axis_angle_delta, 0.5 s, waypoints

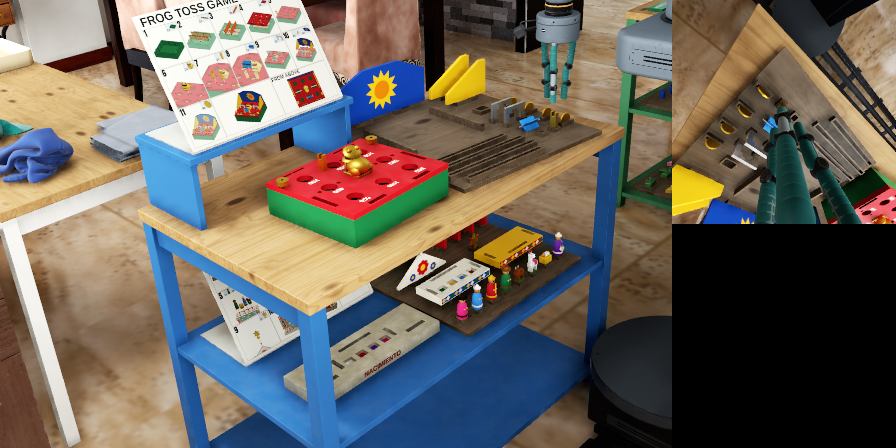R 373 51 107, 0 1 -100, -99 11 0, 30. Base. Camera -754 1725 816, 68 -57 -46, -67 -74 -8

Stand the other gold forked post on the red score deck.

position: 0.2 -0.2 -6.3
base: 0.0 0.0 0.0
